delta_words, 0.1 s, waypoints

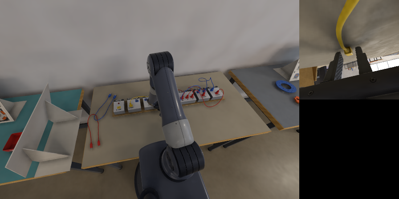R 187 753 375, 73 61 -30, 38 0 92, 28. Base. Head -10 54. Camera 770, 0 81 59, 100 0 0

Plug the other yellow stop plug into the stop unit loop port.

R up 1 cw 1 close 28 B500501500 E505501
